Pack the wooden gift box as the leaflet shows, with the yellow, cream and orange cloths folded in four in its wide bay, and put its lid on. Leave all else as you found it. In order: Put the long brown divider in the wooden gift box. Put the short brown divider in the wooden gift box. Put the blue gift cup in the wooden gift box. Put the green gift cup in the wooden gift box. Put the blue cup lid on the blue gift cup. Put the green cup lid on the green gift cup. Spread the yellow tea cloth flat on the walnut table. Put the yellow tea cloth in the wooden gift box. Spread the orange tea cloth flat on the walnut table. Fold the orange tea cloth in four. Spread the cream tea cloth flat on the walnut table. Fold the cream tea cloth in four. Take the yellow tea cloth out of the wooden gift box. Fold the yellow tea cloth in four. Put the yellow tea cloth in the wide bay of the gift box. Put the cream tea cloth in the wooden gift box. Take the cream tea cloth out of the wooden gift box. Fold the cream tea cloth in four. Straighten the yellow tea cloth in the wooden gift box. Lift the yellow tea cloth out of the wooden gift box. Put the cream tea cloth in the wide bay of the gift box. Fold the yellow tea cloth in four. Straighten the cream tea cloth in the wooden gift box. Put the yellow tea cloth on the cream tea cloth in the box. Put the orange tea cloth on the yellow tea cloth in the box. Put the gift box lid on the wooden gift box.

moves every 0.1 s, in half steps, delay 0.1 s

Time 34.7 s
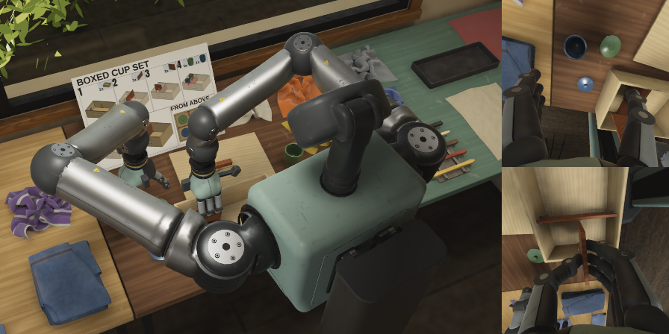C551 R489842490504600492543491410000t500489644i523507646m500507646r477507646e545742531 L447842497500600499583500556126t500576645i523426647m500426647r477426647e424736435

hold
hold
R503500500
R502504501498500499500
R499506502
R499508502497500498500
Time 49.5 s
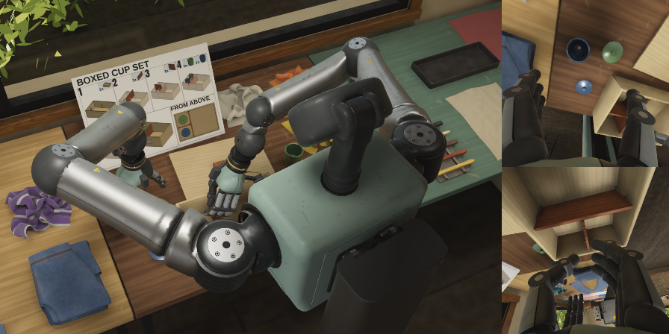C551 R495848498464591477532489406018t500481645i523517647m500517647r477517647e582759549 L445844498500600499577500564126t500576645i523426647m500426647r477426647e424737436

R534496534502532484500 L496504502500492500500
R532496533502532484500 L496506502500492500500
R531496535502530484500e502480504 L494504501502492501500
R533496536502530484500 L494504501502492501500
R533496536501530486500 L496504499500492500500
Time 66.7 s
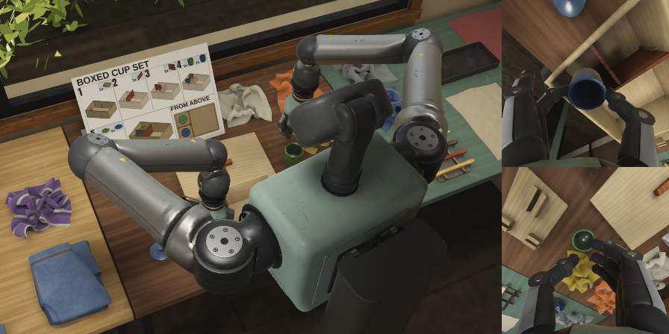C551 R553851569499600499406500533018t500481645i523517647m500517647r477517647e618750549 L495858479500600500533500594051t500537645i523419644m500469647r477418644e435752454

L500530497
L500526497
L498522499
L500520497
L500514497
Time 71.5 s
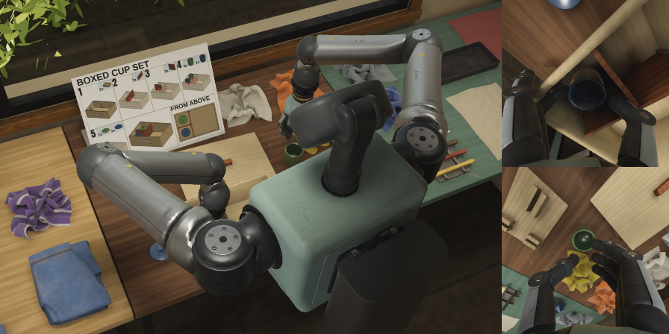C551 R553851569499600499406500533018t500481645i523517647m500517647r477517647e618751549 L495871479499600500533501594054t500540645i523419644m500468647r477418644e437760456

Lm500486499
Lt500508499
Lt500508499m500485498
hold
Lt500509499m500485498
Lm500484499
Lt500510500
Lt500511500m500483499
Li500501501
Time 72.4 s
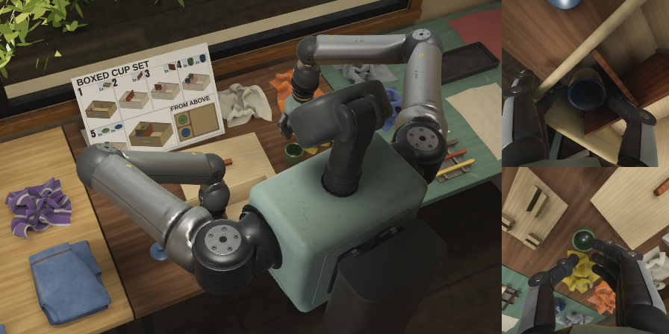C551 R553851569499600499406500533018t500481645i523517647m500517647r477517647e618751549 L495871479500600500533500594054t500539645i523418644m500467647r477418644e437760456

Lt500511499m500483498
Lt500512499i500502501
Li500502501m500482498
hold
Li500503501m500481498
L500498497t500513499m500480498
L500494497
L500490497
L500482497t500514499i500502501m500480498
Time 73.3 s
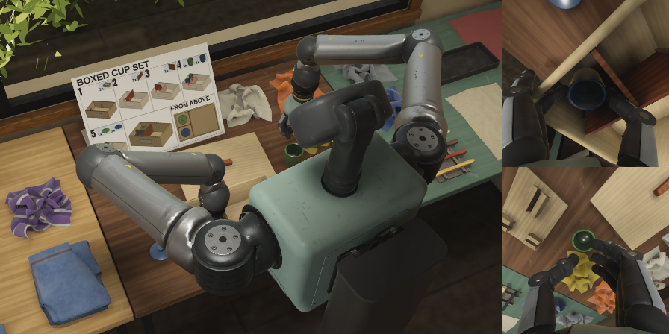C551 R553851569499600499406500533018t500481645i523517647m500517647r477517647e618751549 L495870479500600500533500594055t500539645i523420644m500467647r477418644e437760455

L501478498m500480498
L501480498m500480498
L501482498t500514499m500480498
L498484499t500514499
L498488499
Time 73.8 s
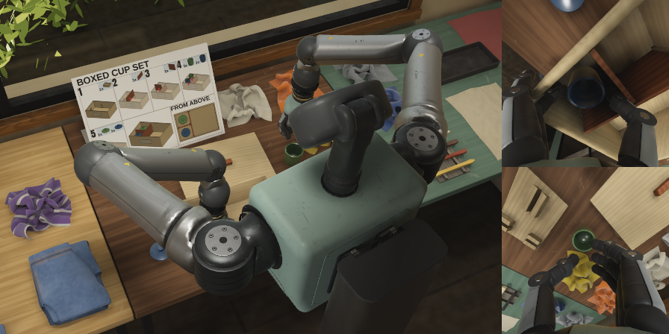C551 R553851569499600499406500533018t500481645i523517647m500517647r477517647e618751549 L495866479499600500533500595058t500541645i523420644m500465647r477418644e436757455

Lt500514499
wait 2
L501498498
L501502498m500482498
L500504497i500502502
L500506497
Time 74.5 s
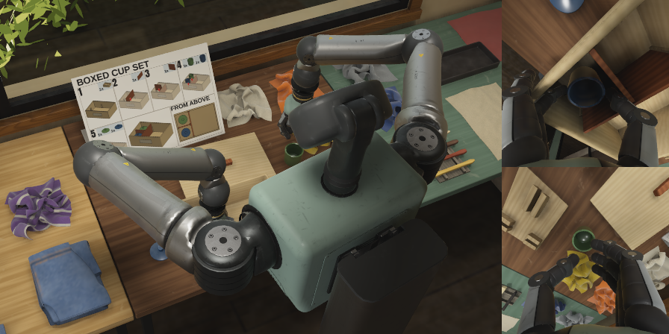C551 R553851569499600499406500533018t500481645i523517647m500517647r477517647e618751549 L495866479500600500533500595059t500541645i523420644m500465647r477418644e436757455

L500508497i500502501r500501501
L501508498i500502501
L501506498t500512499i500501501
L500504497t500511499i500503501r500501500
Li500502501m500483498r500502500
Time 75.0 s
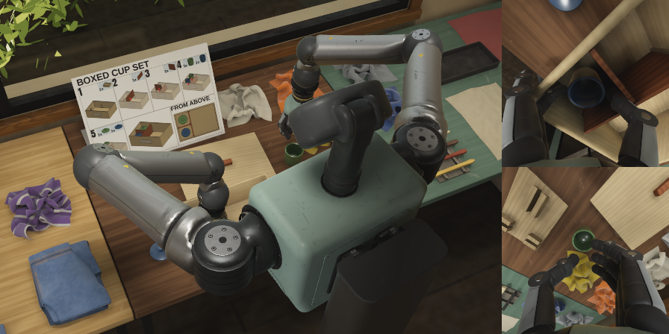C551 R553851569499600499406500533018t500481645i523517647m500517647r477517647e618751549 L495869479500600501532499595061t500543645i523417643m500464647r477418644e436759455

Li500504502r500500499
Lt500510500m500484498r500500499
Lt500509500r500499500
Li500502501m500485498
L501498498i500501500
Lt500503500i500479485m500492499r500479486
Lt500496500m500499500
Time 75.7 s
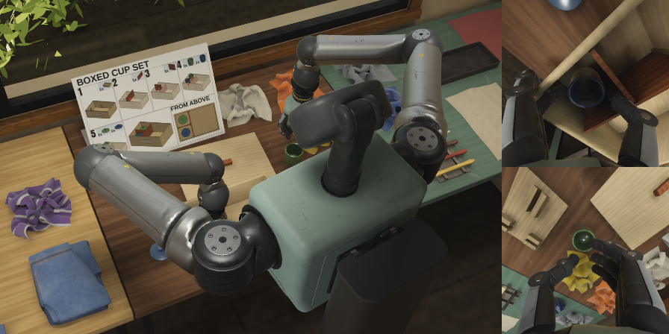C551 R553851569499600499406500533018t500481645i523517647m500517647r477517647e618751549 L495869479500600501532499595062t500543645i523416643m500463646r477415642e436759455

Lt500495500i500481486m500501500
Lt500495500
Lt500498500i500497498m500504500r500498498
Lt500495499i500503502m500510499r500503502
Lt500492499i500506505m500514498r500506505
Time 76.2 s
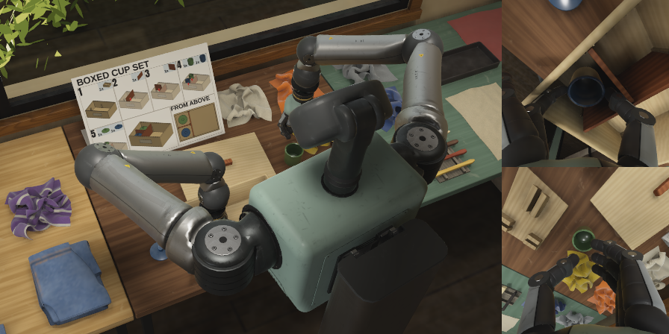C551 R553851569499600499406500533018t500481645i523517647m500517647r477517647e618751549 L495869479500600500533500595054t500539645i523398630m500466646r477399630e437759455

Lt500499500i500499499m500501500r500499499
Lt500499500m500497500
Lm500496500
Lt500498500m500497500
hold
L500496497m500500501
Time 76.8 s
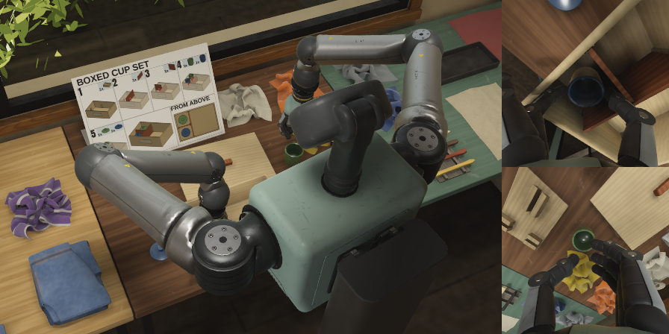C551 R553851569499600499406500533018t500481645i523517647m500517647r477517647e618751549 L495869480500600500533500595056t500538645i523398629m500464646r477398629e437759455

L500494497
L500490497m500501500
L500488497
L500488497
L500488497
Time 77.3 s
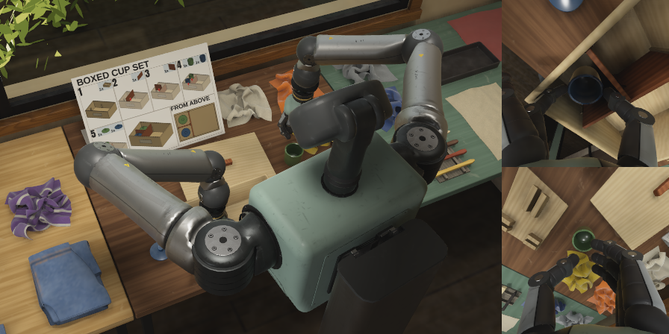C551 R553851569499600499406500533018t500481645i523517647m500517647r477517647e618751549 L495867479500600500533500594054t500537645i523397629m500465647r477398629e436758455

L500486497
L500486497
L500490497t500501500
L500494497
L500496497
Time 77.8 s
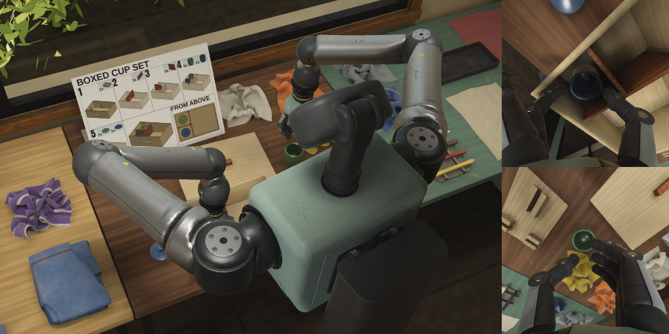C551 R553851569499600499406500533018t500481645i523517647m500517647r477517647e618751549 L495864479500600500533500594054t500537645i523397629m500465646r477398629e436756455

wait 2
Ri500501500m500501500r500501500
Rt500492503i500513503m500508502r500513503
Rt500473506i500536505m500527505r500539504
Rt500457504i500560497m500545503r500565495
Rt500451498i500564486m500548498r500570482
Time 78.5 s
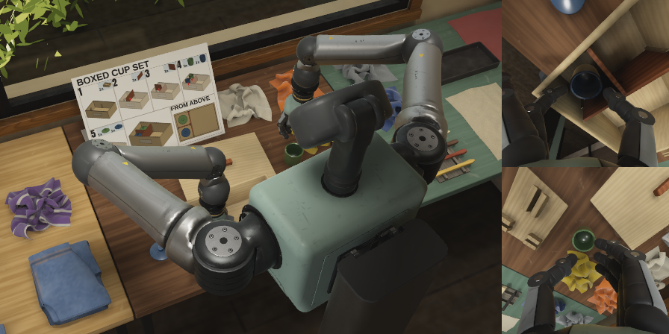C551 R553851569499600499406500533045t500469649i523538652m500532651r477539651e618751549 L495864479500600500533500595055t500537645i523397629m500465646r477398629e436756455

Rt500463495i500546484m500534495r500551479
hold
Rt500489496i500513491r500511491
Rt500495498i500511491
Rt500499499m500500499 L500498497
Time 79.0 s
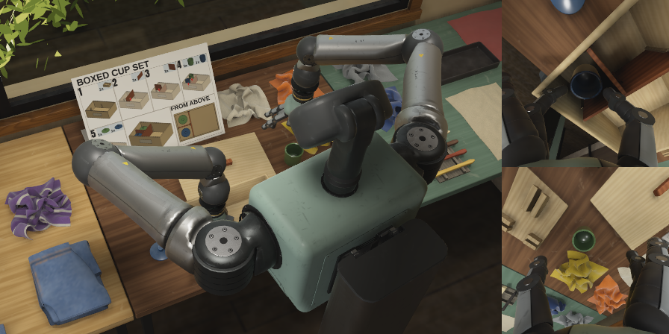C551 R553851569499600499406500533126t500427646i523595635m500573647r477601631e618751549 L495864479500600500533500595055t500537645i523397629m500465646r477398629e436756455

R500500497t500503499m500496499 L500490497
R500502497t500507500m500492500 L500478497
R500504497t500510500m500490500 L501466498
R500506497t500511500m500489500 L498456499
R500510497t500509500m500489500 L492454497500504500500
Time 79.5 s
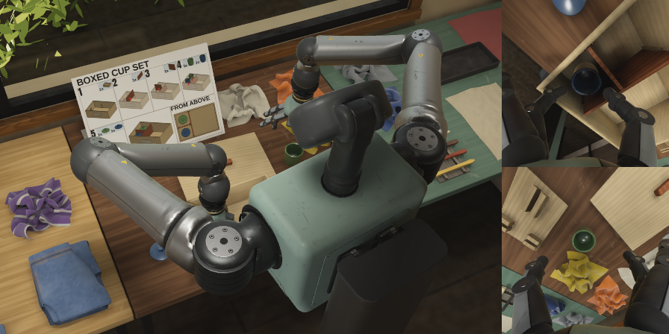C551 R553852569499600499406500533112t500434646i523602629m500564647r477602629e618751550 L495859479500600500533500595055t500537645i523397629m500465646r477398629e435751454

R500510497t500507500m500489500 L484460495500510500500
R500510497t500506500m500489500 L471474492500516500500
R500512497t500506499m500490500 L459488491500518500500
R500512497t500507499m500496500 L452496490500522500500
R498512496t500507499m500497500 L450498489500524500500e475484460
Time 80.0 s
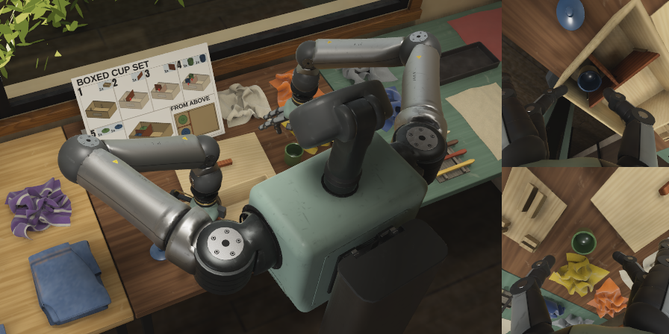C551 R553856569500600499406500533086t500444645i523602629m500548647r477602629e617753550 L487851478500600500545500590055t500537645i523397629m500465646r477398629e429746446

R500512497t500502500 L452498490500522500500
R501510498t500502500i500498502m500488499r500498502 L453496491500522500500
R501510498t500499500i500501500m500499500r500501500 L452498490500524500500
R500512497t500503500 L450498489500524500500
R500512497t500503500m500501500 L452498490502522501500
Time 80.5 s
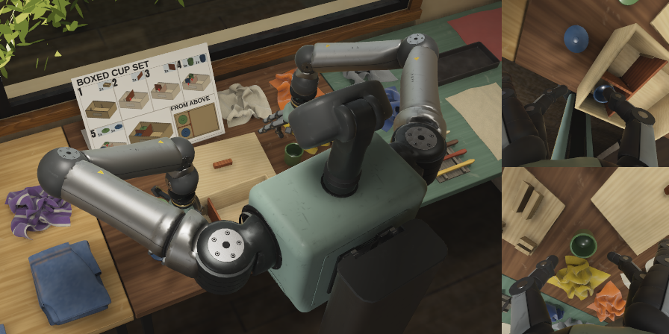C551 R553859569500600499406500533077t500448645i523603629m500542647r477603629e616755550 L474851476500600500564500577055t500537645i523397629m500465646r477398629e423743434

R498512499t500505500m500503500e489498501 L453498491502522501500
R500512497e485500503 L452498490499522502500
R500510497m500502500e492506501 L452498490499522502500
R501512498 L452498490500522500500
R501512498 L455496490500522500500
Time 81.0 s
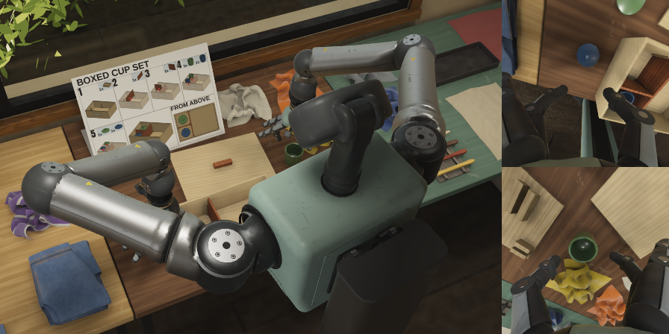C551 R553863569500600500406500533076t500452645i523601630m500546647r477601630e615756550 L460851474500600500579500562055t500537645i523397629m500465646r477398629e419741424

R501510498 L458496492502520501500
R501510498 L462498493502518501500
R500508497 L469498494500516500500
R500506497 L477498494500512500500
L481498495500508500500e497514488
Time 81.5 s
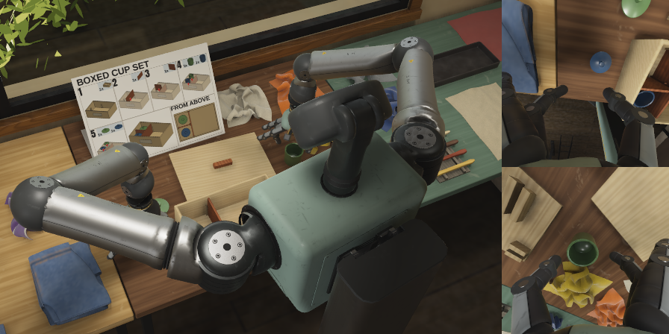C551 R553866569500600500405500533076t500452645i523601630m500546647r477601630e614758550 L450851472500600500588500547055t500537645i523397629m500465646r477398629e418740417

R501502498 L488498496500506500500e497518490
R501500498 L494498495
hold
hold
hold
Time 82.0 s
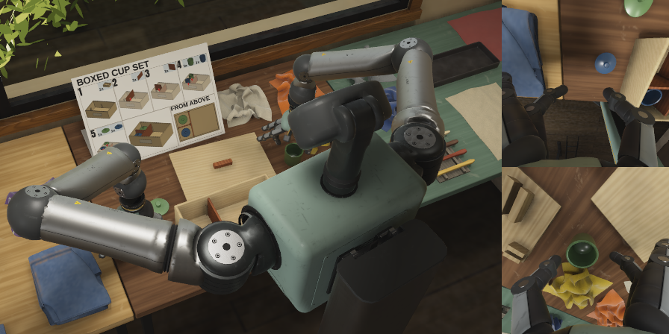C551 R553867569500600500405500533076t500452645i523601630m500546647r477601630e614758550 L448850472500600500590500544055t500537645i523397629m500465646r477398629e417742414

hold
R503502500
R504506501
R506512499
R507514501
R506516499
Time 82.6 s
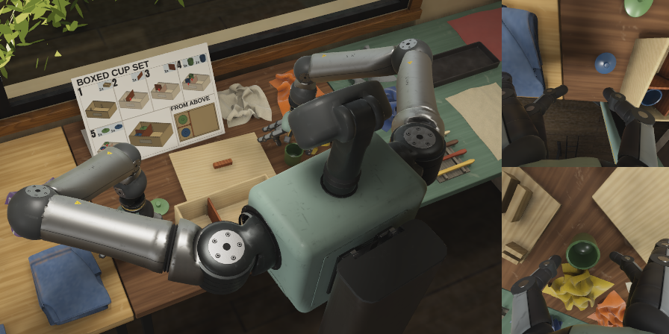C551 R554869570500600500406500533076t500452645i523601630m500546647r477601630e614759550 L448850472500600500590500544055t500537645i523397629m500465646r477398629e417742415

R503516500
R501512498
R501508498
R501504498
hold
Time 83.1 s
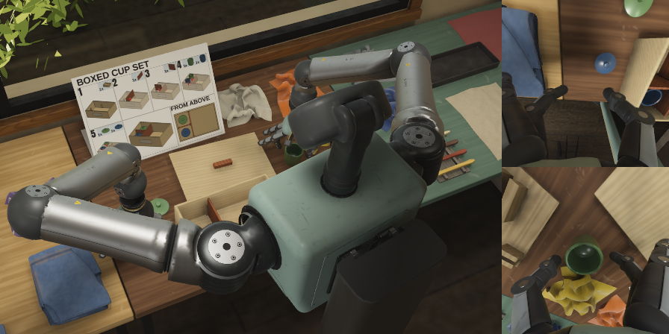C551 R554873570500600500405500533076t500452645i523601630m500546647r477601630e614761550 L448850472500600500590500544055t500537645i523397629m500465646r477398629e417742415

hold
Rm500498500r500501499
Rt500504500m500495500
Rt500508500m500492500
Rt500511500m500489500
Rt500510500m500490500
Rt500504500m500495500
Rt500505500m500496500
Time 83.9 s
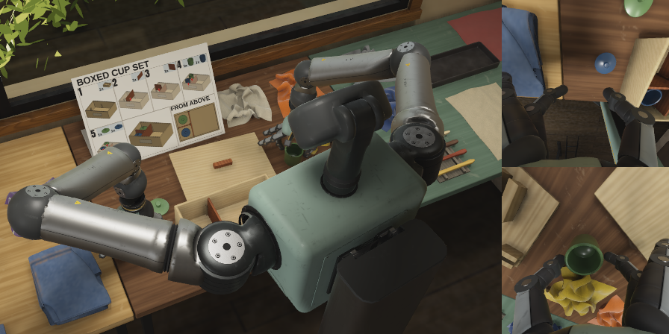C551 R554873570500600500405500533055t500462645i523601630m500534647r477601631e614761550 L448850472500600500590500544055t500537645i523397629m500465646r477398629e417742415

Rt500502499i500501499m500496499
Rt500506499i500499501m500491498r500499501
Rt500508498i500495504m500486497r500495504
Ri500492506m500487498r500493506
Rt500510499i500493506m500486498r500492506
Ri500493505r500494505
Ri500493504r500494504
Ri500493504r500495503
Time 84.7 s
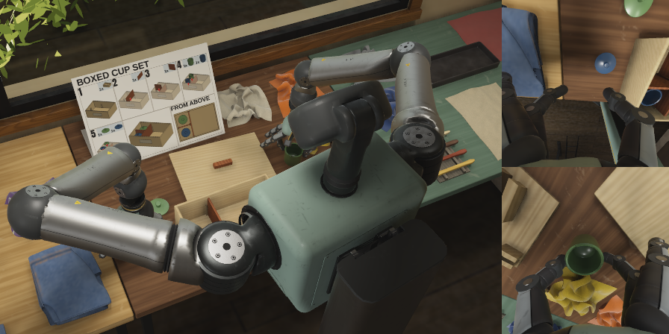C551 R554873570500600500405500533051t500463645i523592638m500532647r477592638e614761550 L448850472500600500590500544055t500537645i523397629m500465646r477398629e417742415

Ri500503498m500486497r500502498
Rr500502499
Rr500502499
Ri500505496r500502499
Rr500502499
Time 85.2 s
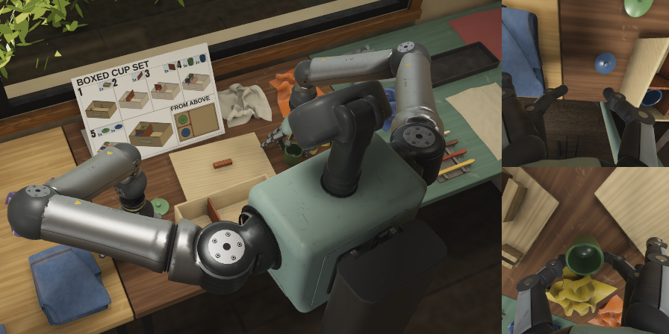C551 R554873570500600500405500533051t500463645i523593637m500532647r477588641e614761550 L448850472500600500590500544055t500537645i523397629m500465646r477398629e417742415

Ri500504497
Ri500505496r500502499
hold
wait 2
R501494498
R501490498
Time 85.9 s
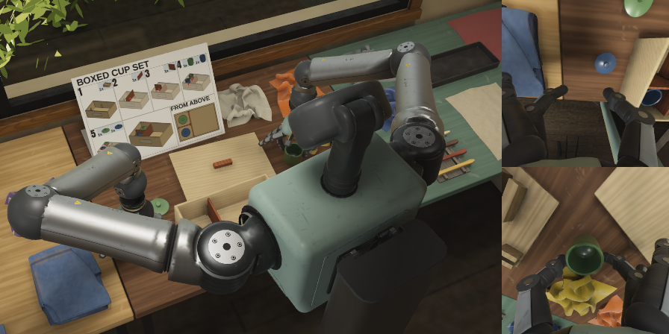C551 R554873570500600500405500533051t500463645i523600632m500532647r477589640e614761550 L448850472500600500590500544055t500537645i523397629m500465646r477398629e417742415

R501484498
R501480498
R501474498
R501472498
R501480498
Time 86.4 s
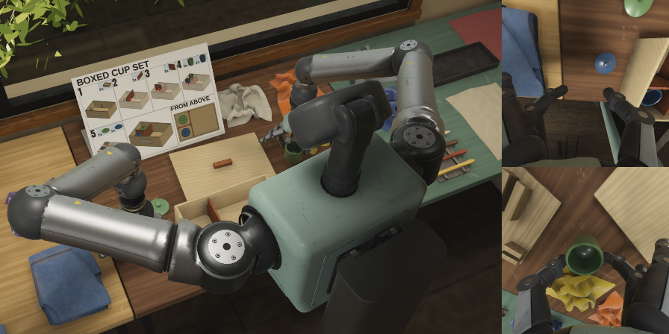C551 R554868570499600500405500533051t500464645i523600632m500532647r477589640e615758550 L448850472500600500590500544055t500537645i523397629m500465646r477398629e417742415

hold
hold
hold
R500482497
R500462497
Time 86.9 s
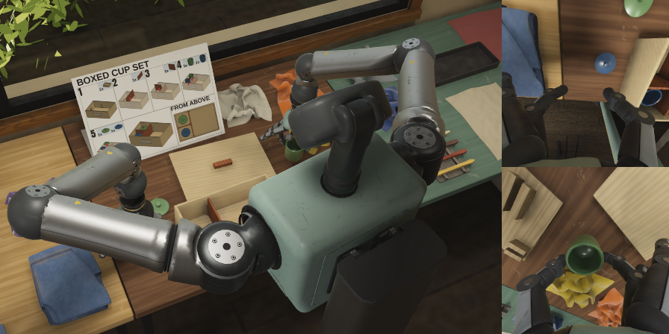C551 R554865570500600500406500533051t500464645i523600632m500532647r477589640e616758550 L448850472500600500590500544055t500537645i523397629m500465646r477398629e417742415

R501442498e503470502
R503432500e507464501
R501428496e507464501
R495432491e500462500
R484450482e483462502
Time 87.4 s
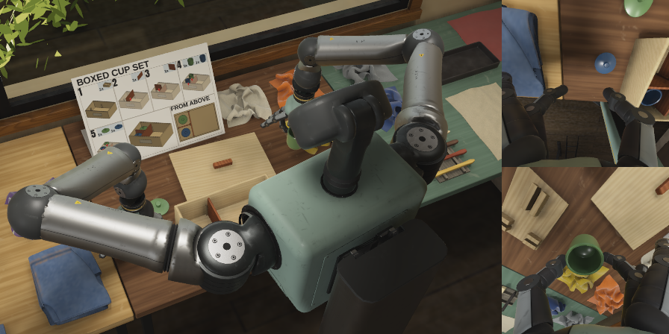C551 R554848569499600500406499533051t500464645i523600632m500532647r477589640e619748549 L448850472500600500590500544055t500537645i523397629m500465646r477398629e417742415

R472468468e476476504 L501500498
R461482456e465490506
R451494449
R447498445500498500500e447498506
R448498444e441484504
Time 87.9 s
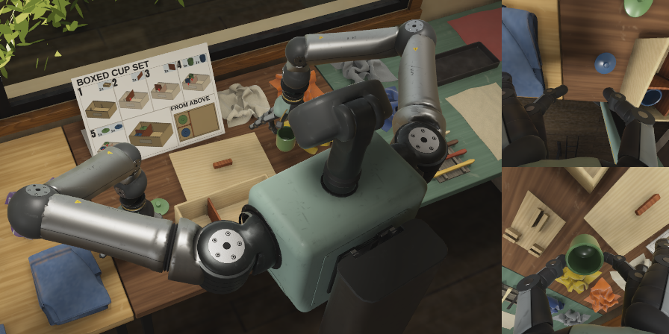C551 R544844559500600500405500533051t500464645i523600632m500532647r477589640e612745550 L448851472500600500590500544055t500537645i523397629m500465646r477398629e417742415

R449496445e442484503
R449498445e443496501
R451500446
R449498445500498500500
R449496445
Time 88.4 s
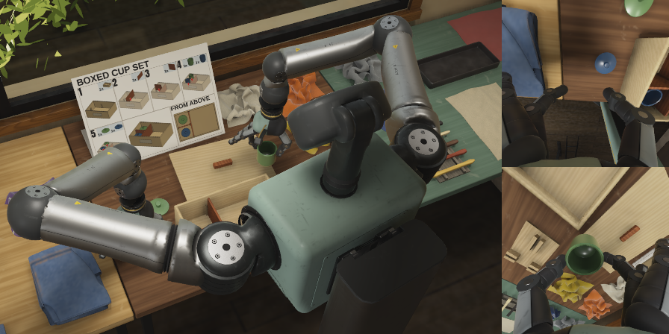C551 R528844543500600500405500532051t500464645i523600632m500532647r477589640e594743551 L448850472500600500590500544055t500537645i523397629m500465646r477398629e417742415

R451498446
R451498446499500502500e439502490
R449498445e434488486
R451498446500498500500e432478482
R452498447e432492480
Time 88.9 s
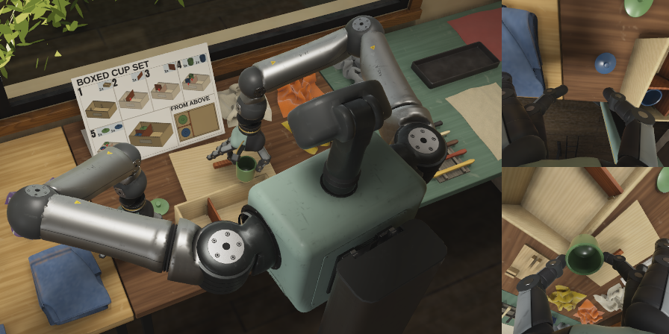C551 R513844529500600500405500531051t500464645i523600632m500532647r477589640e577741548 L448851472500600500590500544055t500537645i523397629m500465646r477398629e417742415

R451498446e439502480
R450498448e439506477
R451498446e439508475
R451496446e440508473
R454500446499498502500e445510472
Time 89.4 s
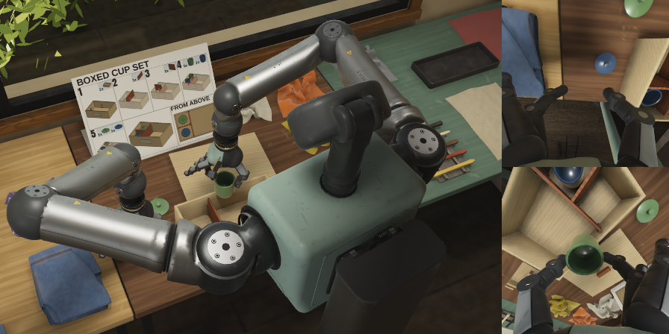C551 R499844514500600500405500530051t500464645i523600632m500532647r477589640e560742541 L447851472500600500590500544055t500537645i523397629m500465646r477398629e417742415

R452498447e443504465
R458500454e451506469
R463502460
R472506468
R480508474
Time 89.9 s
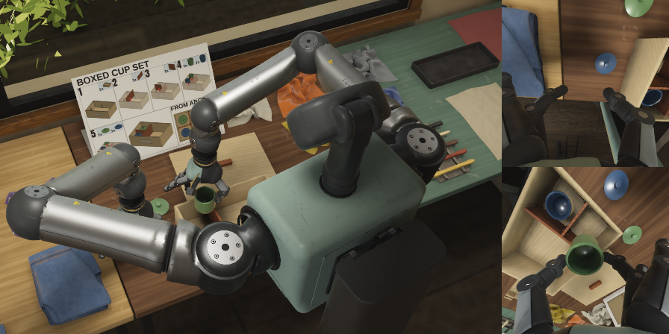C551 R487845502500600500404500530051t500464645i523600632m500532647r477589640e547744533 L447851471500600500590499544055t500537645i523397629m500465646r477398629e417742415

R485508483
R490508487
hold
R500498497
hold
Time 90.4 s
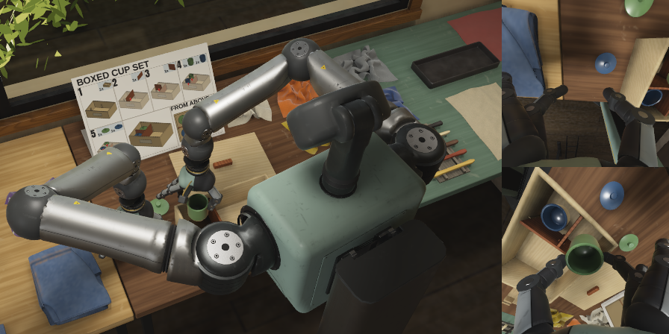C551 R484847500499600500404500530051t500464645i523600632m500532647r477589640e544746530 L447851472500600500590500544055t500537645i523397629m500465646r477398629e417742415

hold
hold
hold
R504498501
R507498501
hold
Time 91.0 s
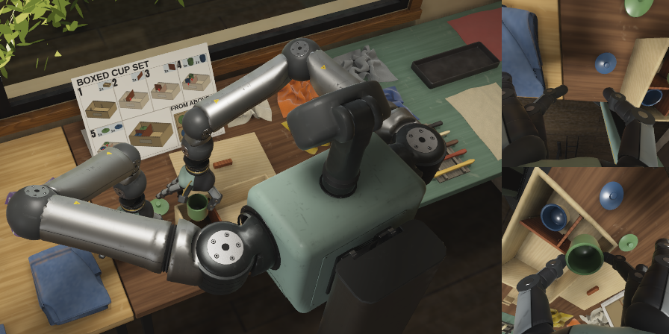C551 R484847500499600500404500530051t500464645i523600632m500532647r477589640e544746531 L447851472500600500590499544055t500537645i523397629m500465646r477398629e417742415

hold
hold
R502502501
R503508502
R505512504
R505514504
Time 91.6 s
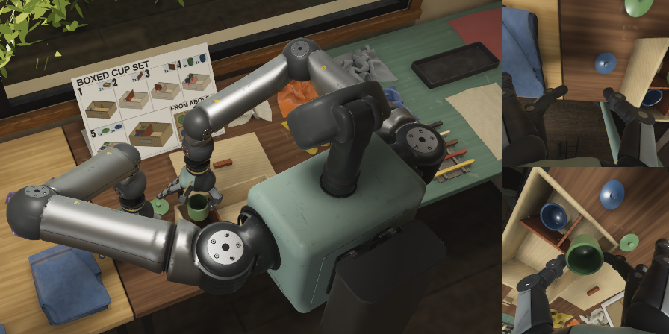C551 R484848500499600500404500530051t500464645i523600632m500532647r477589640e544747531 L447851472500600500590499544055t500537645i523397629m500465646r477398629e417742415

R503518505
R502522507
R502524507
R505526504
R504526501
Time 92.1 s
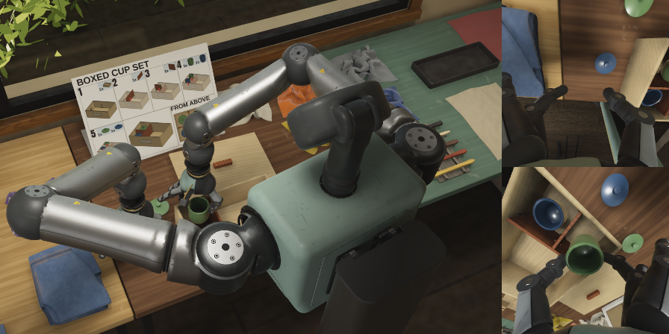C551 R484855502500600500404500530051t500464645i523600632m500532647r477589640e544752531 L447851472500600500590500544055t500537645i523397629m500465646r477398629e417742415

R503526500
R503526500
R503524500e491510493
R503524500
R503522500
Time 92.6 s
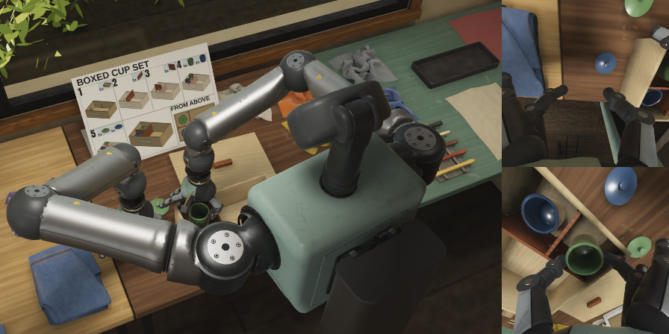C551 R484863502500600500404500529051t500464645i523600632m500532647r477589640e543756530 L447851472500600500590500544055t500537645i523397629m500465646r477398629e417742415

R503518500
R501516498
R503514500
R503512500
R502512501
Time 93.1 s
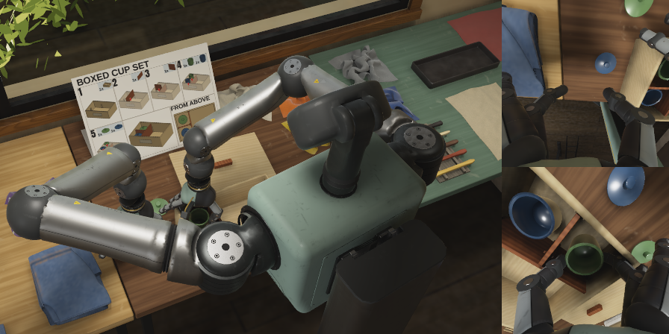C551 R484868502499600500404499529051t500464645i523600632m500532647r477589640e543759529 L448851471500600500590500544055t500537645i523397629m500465646r477398629e417742415

R502510501
R502506501
hold
R503500500
Ri500504497r500502499
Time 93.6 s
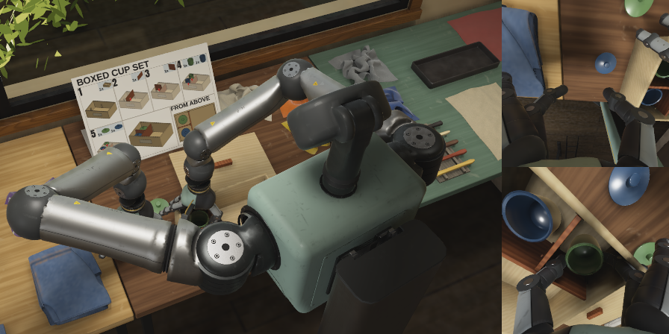C551 R484870502499600500404499529051t500464645i523600631m500532647r477589640e542760528 L447851472500600500590500544055t500537645i523397629m500465646r477398629e417742415

hold
hold
R503500500i500502498r500502499
Rm500488498
R502500501r500502499
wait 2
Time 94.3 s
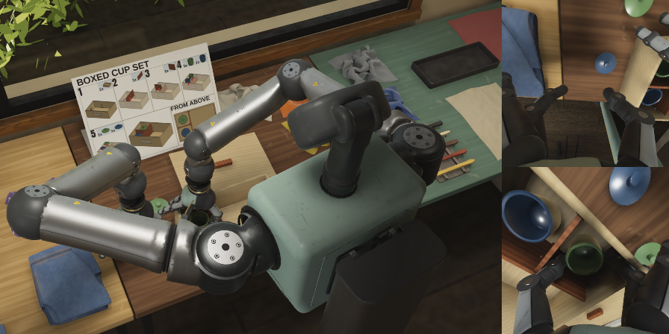C551 R484870502499600500404499529051t500464645i523604627m500533647r477591639e542760528 L448851472500600500590500544055t500537645i523397629m500465646r477398629e417742415

Rt500507499i500499501m500491498
Rt500502500i500499500m500497500r500499500
Rt500499500i500500501m500501500r500499501
Ri500501499
Rt500499500i500501499m500501500
Rt500499500m500501500
Rt500498500m500502500
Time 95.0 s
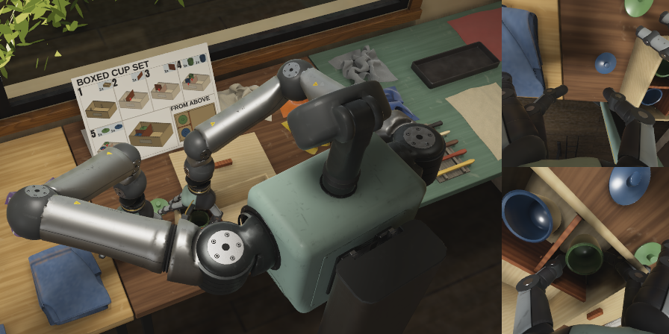C551 R484871502499600500404499529054t500462645i523604627m500534647r477591639e542761528 L447851472500600500590500544055t500537645i523397629m500465646r477398629e417742415

hold
Rm500503500
Rm500503499
hold
Rm500504499
